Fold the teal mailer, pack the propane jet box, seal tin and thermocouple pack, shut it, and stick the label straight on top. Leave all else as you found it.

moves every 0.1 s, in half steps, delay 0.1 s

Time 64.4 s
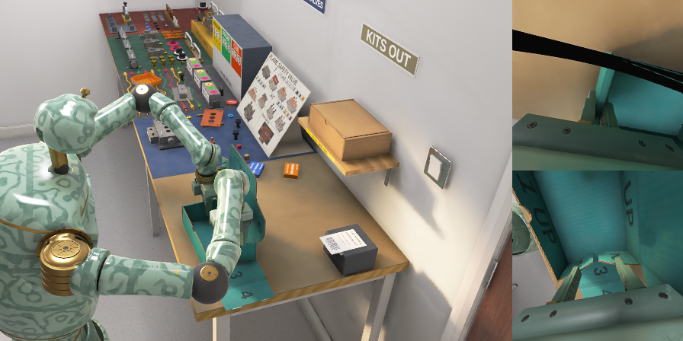C533 R492743522501600501592499540063e482707452 L471754573500600500540500408009e419676616

L500530498
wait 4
L502530499
hold
hold
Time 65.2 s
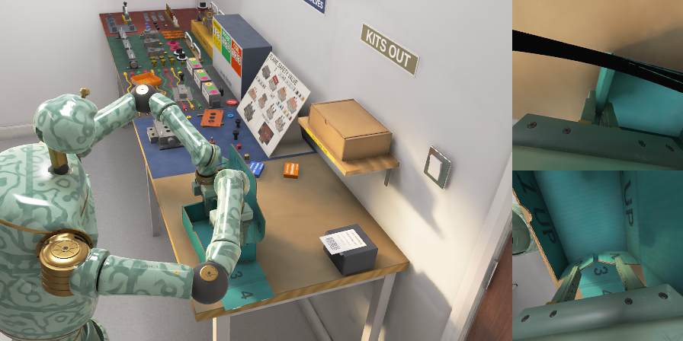C533 R492743522501600501592499540063e482708452 L471754573500600501540501408009e419676616

L500518498498500500509
L500508500
L500504500
L502494499
hold
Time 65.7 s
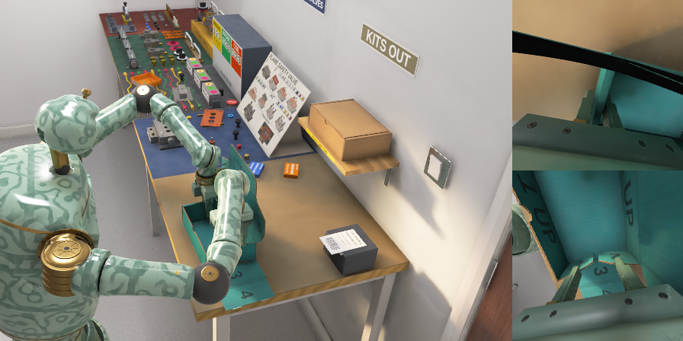C533 R492743522500600501592499540063e483707452 L471755573500600500540500408018e419676617

hold
hold
L500476502500500502508
L500448502
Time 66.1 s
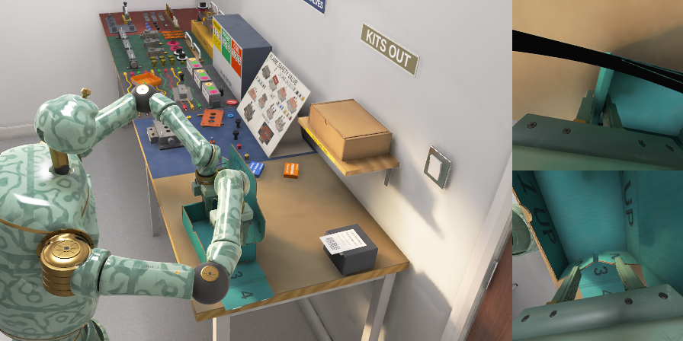C533 R492743522500600501592499540063e482707452 L471754572500600500539500408018e419676617

L500424498504500501500
L504416493509500504500
L509450480517500508500
L513496470520500509500
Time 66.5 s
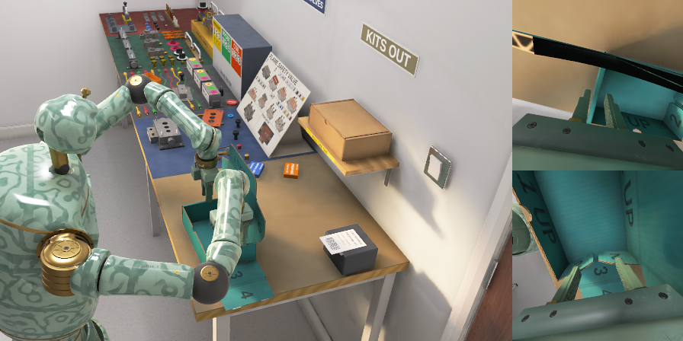C533 R492743522501600501592499540063e482707452 L471737571497600507539507408026e418665611

L511524480515500506500
L504532493
L500532500
L502530500
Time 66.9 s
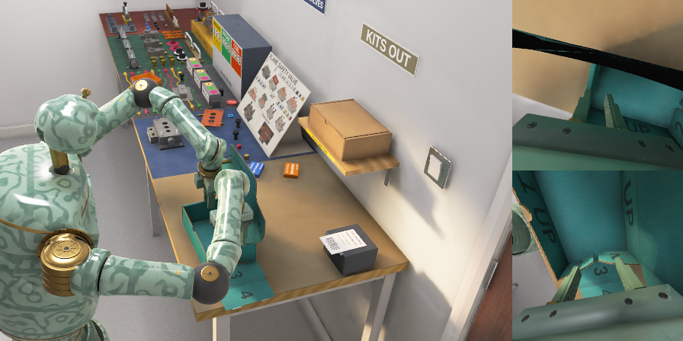C533 R492743522501600501592499540063e483707452 L472742568495599513539514409026e423667605

L502530500
L501536502
L501538502498500501500
hold
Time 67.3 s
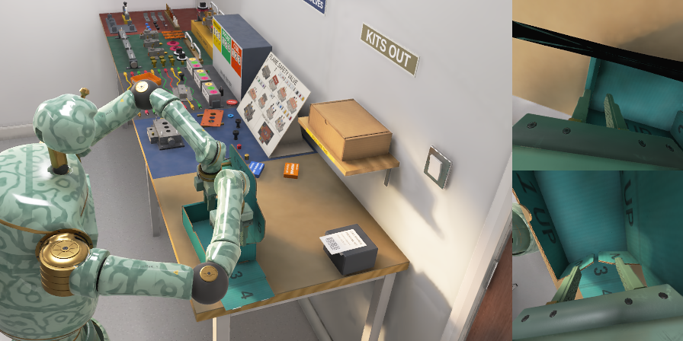C533 R492743521501600501592499540063e482708452 L472743568495599515539515409027e424667605

hold
R503482488498502501460 L501528502
R508450475500508502460 L501522502494500501500
R514456466501524502460 L500520502486500497500
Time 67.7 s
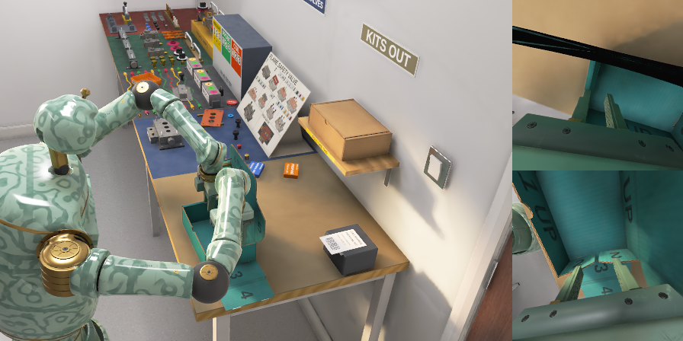C533 R493740520500600500592500538040e483706451 L472743568494599515539516409027e424667604

R519484457503540505475e494488455 L500520500481502493500
R521500454505548505500e493500451 L498520500479502493500
R522502452503550505500e492498449 L499520498479500493500
R520504453503548505500 Le490516524
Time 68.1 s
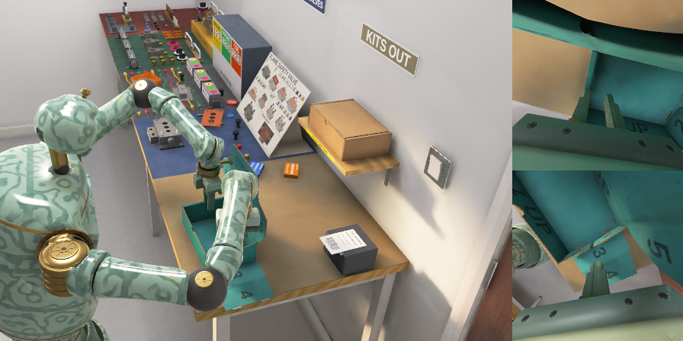C533 R497736508497600504600503503000e481701439 L472743568499600503539503408026e420669611

R519502455505548503500 L496522499492500498500
R520506453505548505500
R519512455504546509500
R519518457507546512500
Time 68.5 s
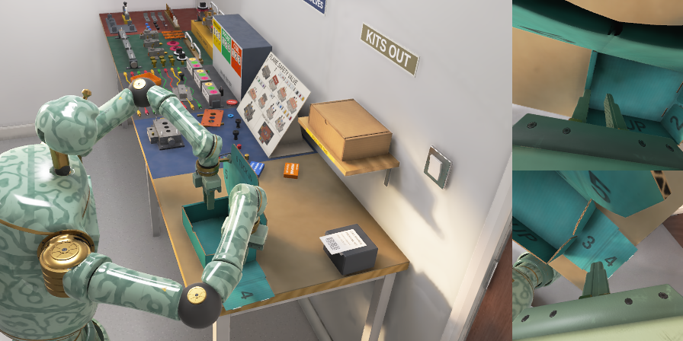C533 R501737499496600509596507471000e479701430 L472742568501600502539501408026e419669612

R519524457509546513500
R518526459509546514500
R518524459511544515500
R518526459511544515500
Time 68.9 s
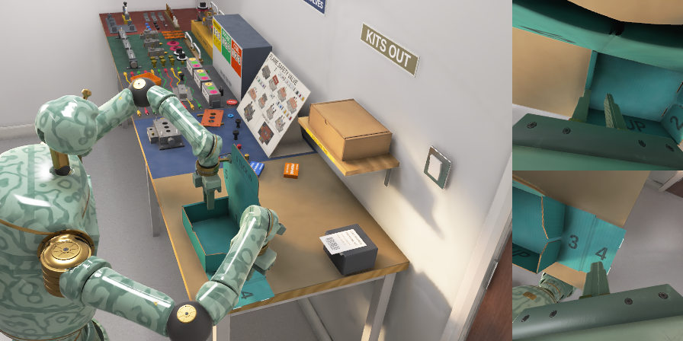C533 R505742490490598519578519441000e475703420 L472742568501600502539501408026e419669612

R518528461511544515500
R514542468512540517500
R510558478514536518500
R508570483516532520500
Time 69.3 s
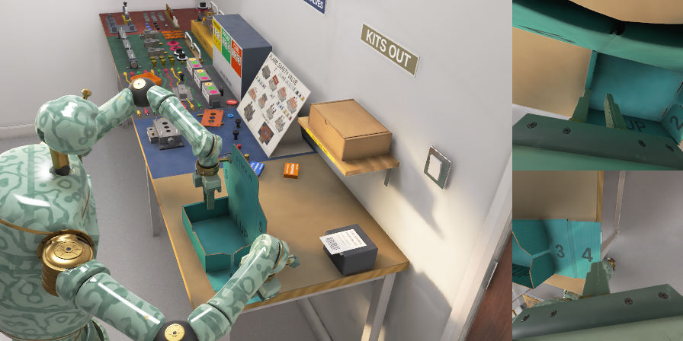C533 R508750482485594532552534422000e470707411 L472742568501600502539501408026e419669612

R507570487518528519500
R503544495512518511500
R500514500
R501502502
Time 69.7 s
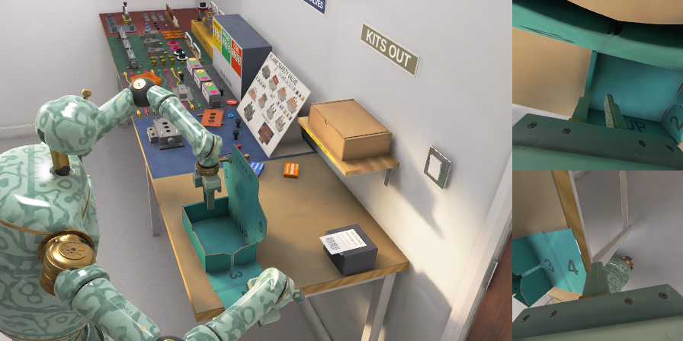C533 R509761479482588544534547419000e466714407 L472742568501600502539501408026e419669612

hold
R499502504
R494500517507498504500
R491496529515498508500
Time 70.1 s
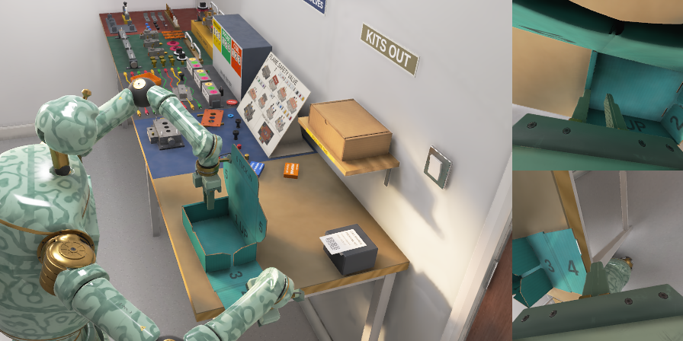C533 R509761481481587545534549420000e466714407 L472742568501600502539501408026e419669612

R493478527518500509500
R493456521520500509500
R488444534522500510500
R481450551526500510500
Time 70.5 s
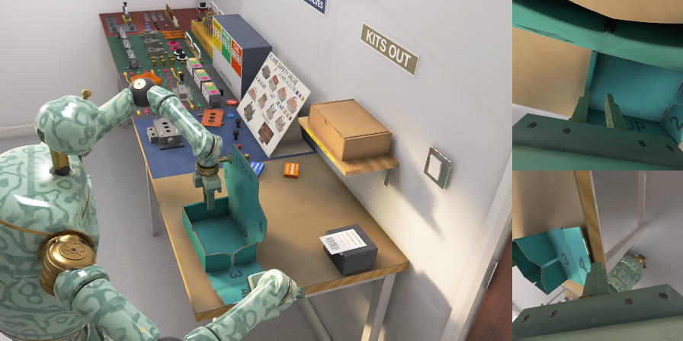C533 R507753486475578558531563428000e466714407 L472742568501600502539502408026e419669612

R478470558530500511500
R476486558532500514500
R479490553532500514500
R479490553530500513500
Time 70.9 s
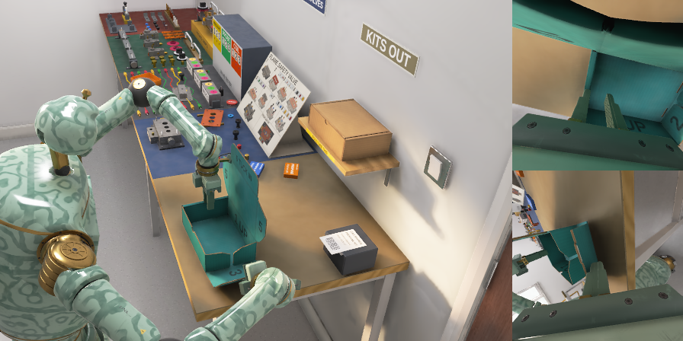C533 R502748497469560574524580445000e466718409 L472742568501600502539502408027e419669612

R489492528518500509500
hold
hold
hold
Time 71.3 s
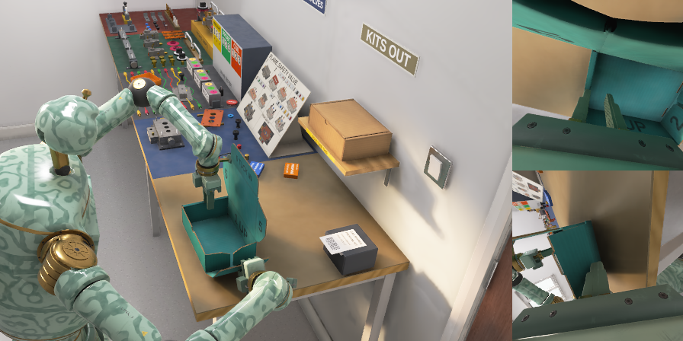C533 R501747501466553578521585452000e466721409 L472742568501600502539502408027e419669612

R501504502500500500540
R502506500502500500540
R502508499501500502540
R500504502500500502525
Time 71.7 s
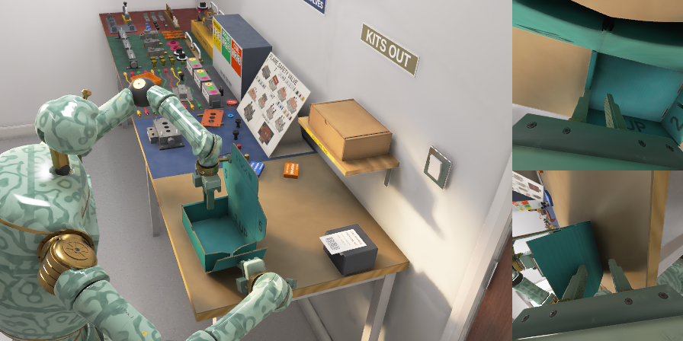C533 R501748501466552579521586453054e466721409 L472742568501600502539502408027e419669612

R490492526496500499500
R479480553493500496500
R478482558485500492500
R480484551478500490500
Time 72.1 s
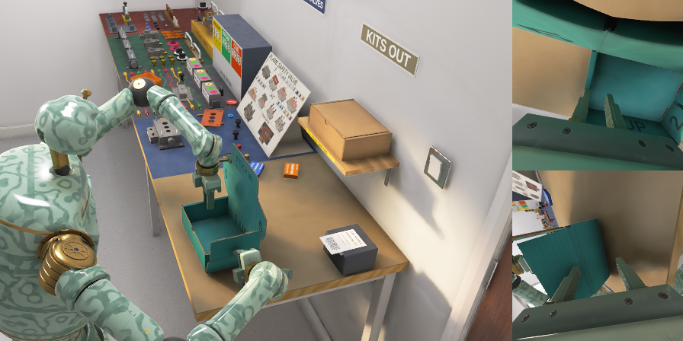C533 R498745508467556576522583449065e467721411 L472742568501600502539502408026e419669612

R483486543474500490500
R484490539472500489500
R487496538472500489500
R484504539470498489500
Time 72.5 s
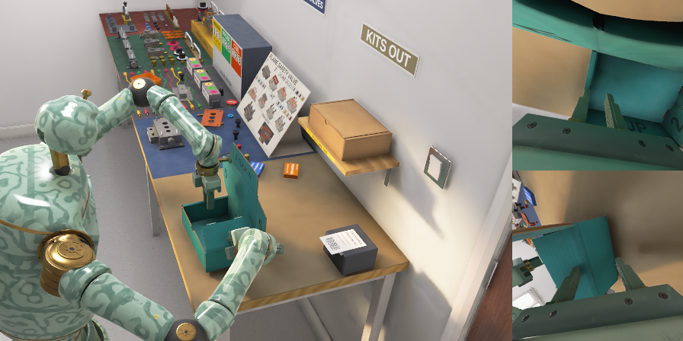C533 R493742518474574562529567431065e475713421 L472743568500600502539502408027e419669612

R485512537470498487500
R488518532470498487500
R497530514472500489500
R503540497474500490500
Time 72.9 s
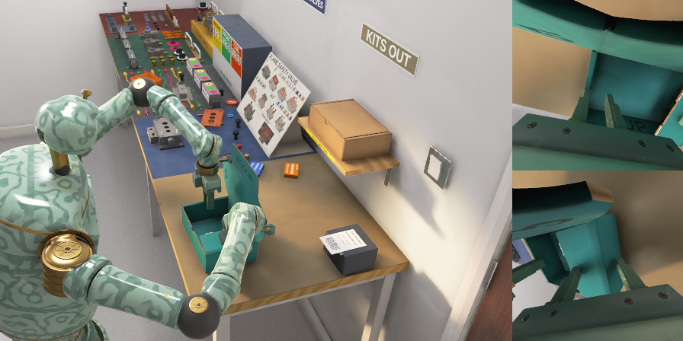C533 R491746524482588543535547419065e479708432 L472742568501600502539502408026e419669612

R508538485470500489500
R509530482466500486500
R508522483466500486500
R507514487466498488500
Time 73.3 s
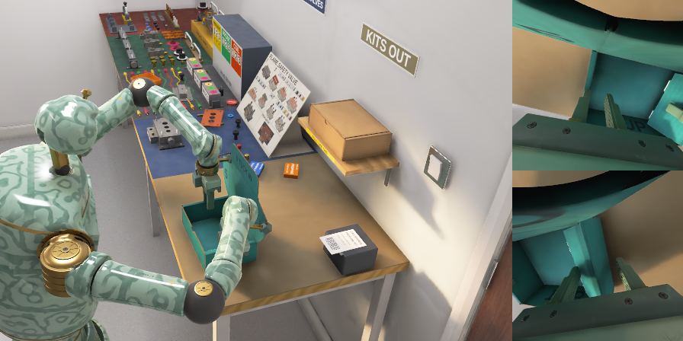C533 R492752521491597522538523411065e481704438 L472742568501600502539502408027e419669612

R506508491466498488500
R504504493468500486500
R503502495480500491500
hold
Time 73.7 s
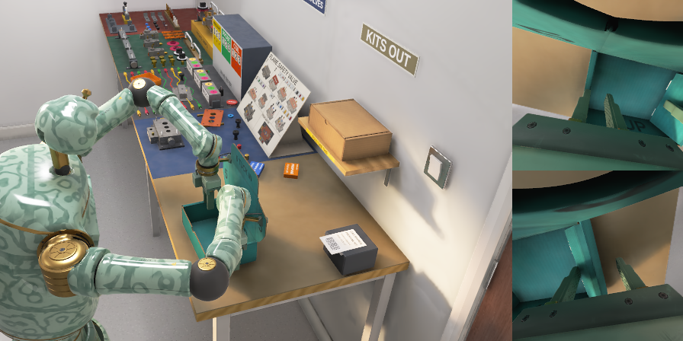C533 R493753519500600502540502408065e483698446 L472742568501600502539502408026e419669612

hold
R502502500500500500460
R502500500500500500460
R502500499500500500460
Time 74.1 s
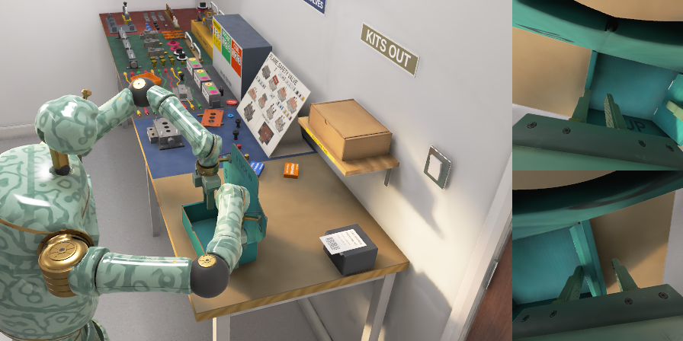C533 R492753520499600501540501408027e483697448 L472742568501600501539501408025e419669612

R506502493498500500474
hold
hold
hold
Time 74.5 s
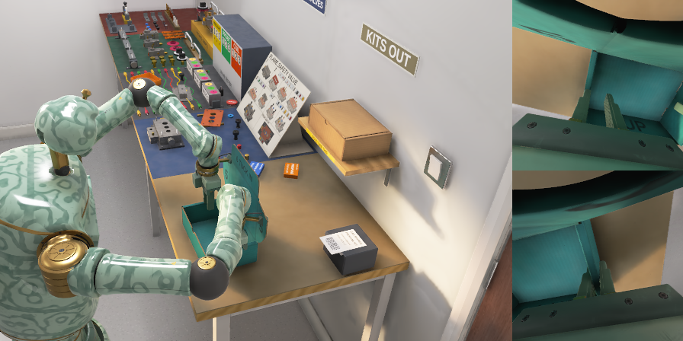C533 R493753519499600501539501408009e483697447 L472742567501600502539501408026e419669612

hold
R501504504500500500500
R501506504500500500507
R501510502
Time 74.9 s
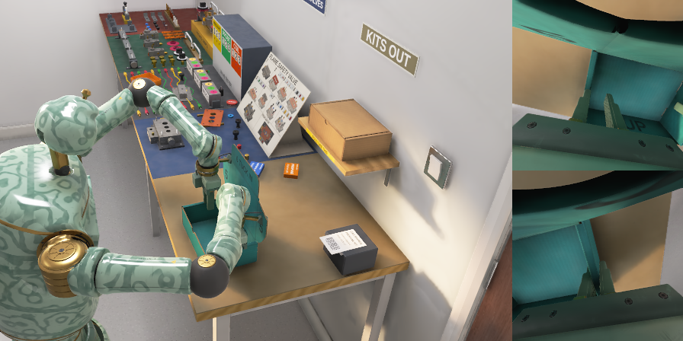C533 R493753519500600500539500408009e483697447 L472742567501600501539501408026e419669612

R501514502
R501518502
R502522500500500500507
R504524501
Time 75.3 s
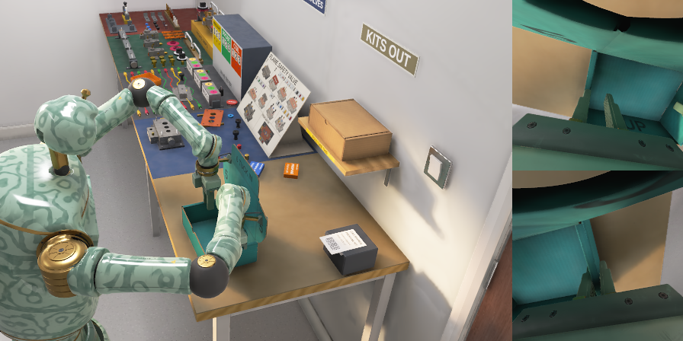C533 R493753519500600500539500408010e483697447 L472742567501600501539501408026e419669612

R504526501500500500507
hold
hold
hold
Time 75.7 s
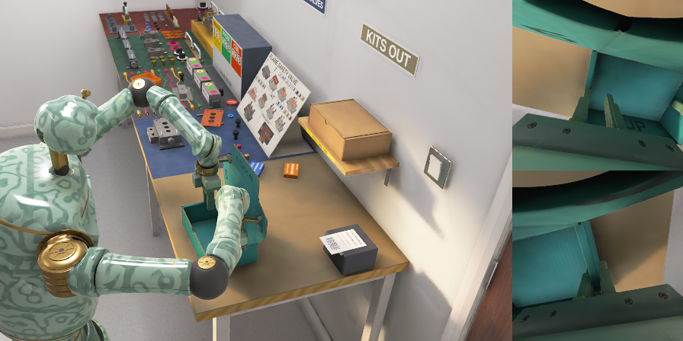C533 R493754519501600500539500408010e483698447 L472742567501600501539501408026e419669612

R500508500500500502516
R500498500
R501482502
R501478502
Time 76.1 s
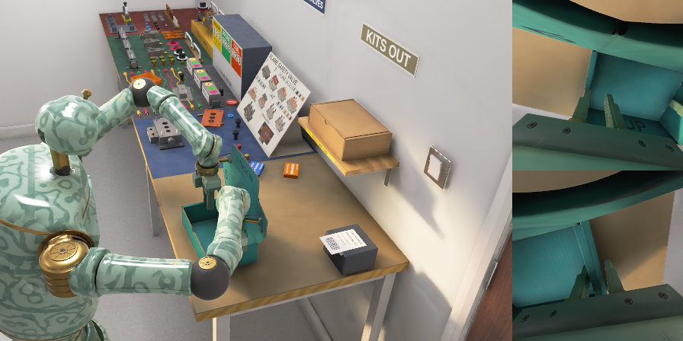C533 R493754518500600500540500408026e483698447 L472742567501600501539501408026e419669612

R501486502
hold
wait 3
R501502502
R503504503
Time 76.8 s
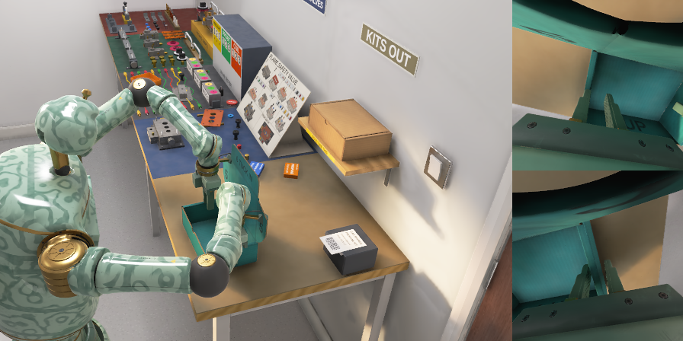C533 R493752519500600500539500408026e483696447 L472742567501600501539501408026e419669612

hold
hold
hold
R500470502
R500438502
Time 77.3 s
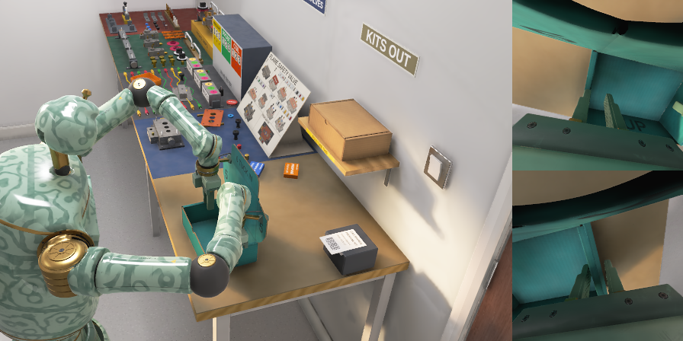C533 R494752519500600500539500408026e483696447 L472742567501600501539501408026e419669612

R501428504496500499500
R501434506490500498500
R495464519483500494500
R491500529480500491500
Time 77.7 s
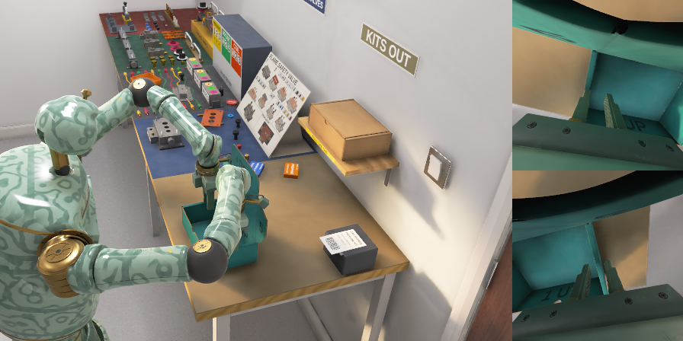C533 R493736520502600496539495408026e481683453 L472742567501600501539501408026e419669612

R493522521487500495500
R498532508
R502532500
R500528502
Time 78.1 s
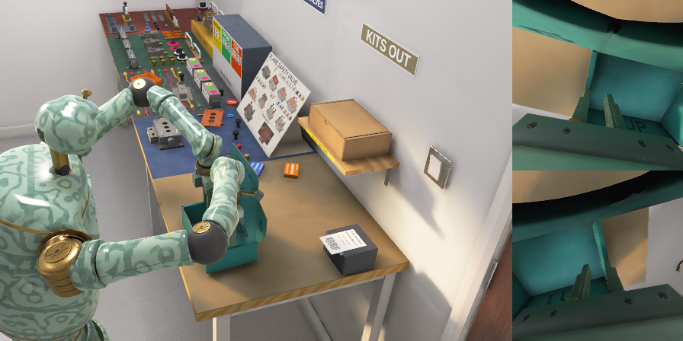C533 R492741523505599488539487409026e481685458 L472742567501600501539501408026e419669612

R500530502
R502538500
R502538499
R504502501500500500500 L504502501500500500500
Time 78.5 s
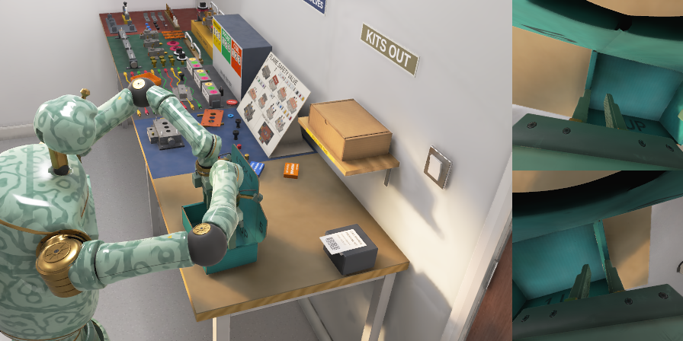C533 R492742523507599487539486409027e481685459 L472742567501600501539501408026e419669612

hold
R501504502 L501504502
hold
hold
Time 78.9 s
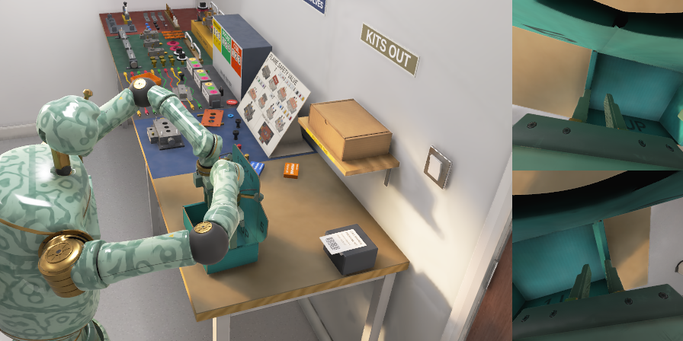C533 R492742524507599487539485409026e481684459 L473742568502600502539501408026e419668612

R495468495509500506500 L488476516498500501500
R491436486514500510500 L477450534496500499500
R479428468511500507500 L469452558499502494500
R467442457 L466472582502504492500
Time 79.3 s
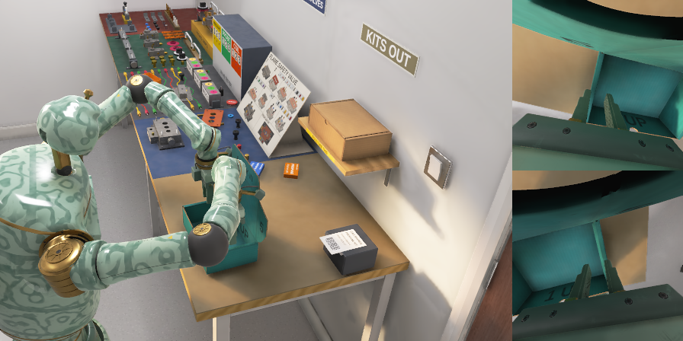C533 R491733521503600493539493408026e480679452 L470735573503600500539499408026e411665618

R478468472 L471484594502506492500
L476488597502506490500
L480490598504504493500
L483488597505502495500
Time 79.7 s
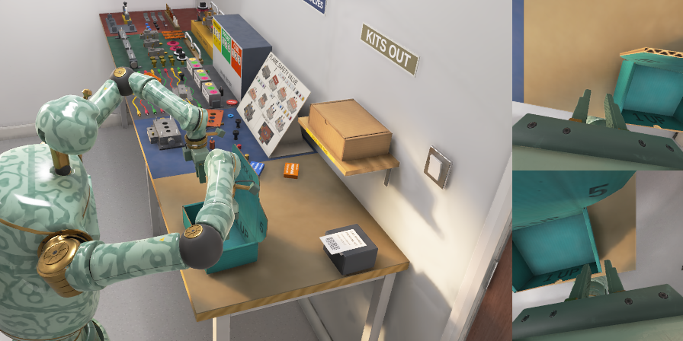C533 R487727516502600494540494408026e479676448 L464732594510599502535498406026e396669631

L487490598505502495500
L491492599503500495500
L496492600503498495500
L498492592503500495500
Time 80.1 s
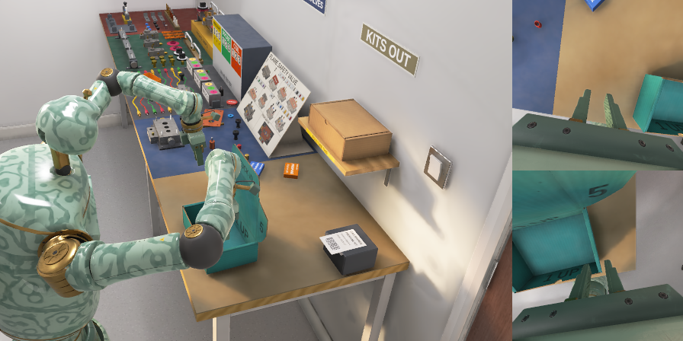C533 R487727516502600494540494408026e479676448 L461730613514599504534499406026e387673637

L499496555
L500498518
hold
hold
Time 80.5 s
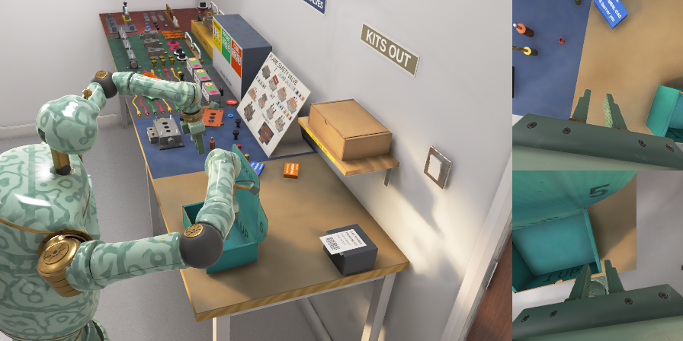C533 R487727517502600494540493408026e479676448 L461729626516599505534499406026e382676640

hold
hold
R497498497 L499500498
L497498497
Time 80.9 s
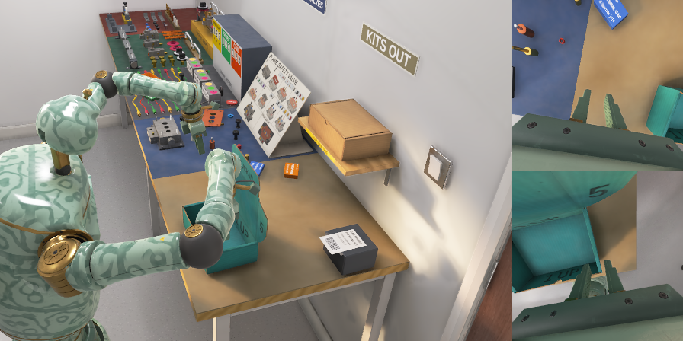C533 R487727516502600494540493408026e479676448 L461729626516599505534499406026e382676640

hold
hold
hold
B500501498
B499506493
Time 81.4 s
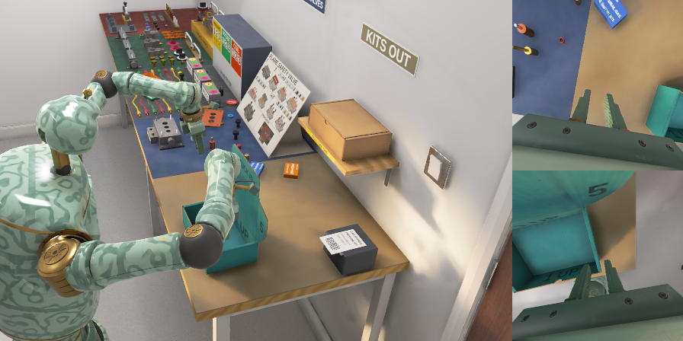C533 R487727516502600494540493408026e479676448 L461729625516599505534499406026e382676640

B497513485
B496520477
B495526471
B494531464
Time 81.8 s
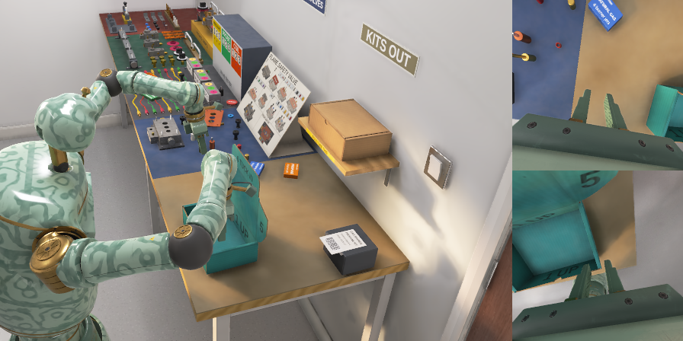C533 R483727515502600494533494406026e470676447 L464729626516599504528499404026e387676645

B493536458
B493541452
B492545447
B491549444
